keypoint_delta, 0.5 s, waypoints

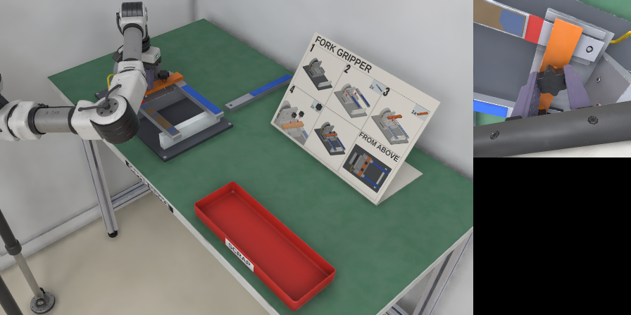R -275 853 1245, 0 100 0, -95 0 32, 31. Base. Camera 949, 0 68 73, 100 0 0

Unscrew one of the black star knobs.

R500500500511500495489500505 B500500500
